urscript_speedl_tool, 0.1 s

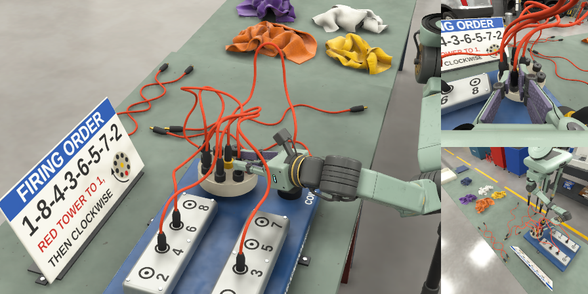R 53 762 1050, -69 34 64, 68 -1 73, 15. Base. Camera 911, 0 57 82, 100 0 0

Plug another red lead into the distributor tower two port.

speedl(in_tool([0.000, 0.000, 0.000, 0.00, 0.00, 0.00]), a=5)
rq_move(192)
set_base([0.000, 0.000, 0.00])
